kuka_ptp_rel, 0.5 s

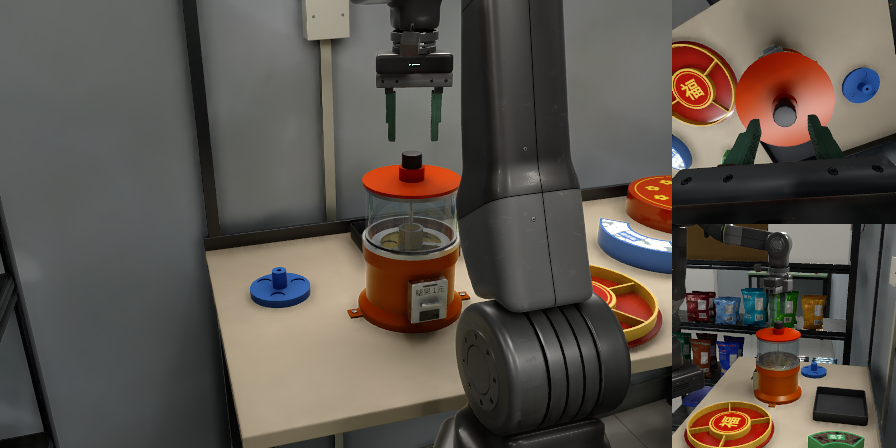R joints 53 24 74 0 82 20, 296 -425 1104, 0 0 -100, 96 29 0, 53. Torso joints 437. Camera 35 536 1364, 35 -86 -38, -93 -37 -3

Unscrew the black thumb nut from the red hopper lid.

PTP_REL {A1 -0.08, A2 0.07, A3 0.34, A4 0.02, A5 -0.54, A6 41.45}
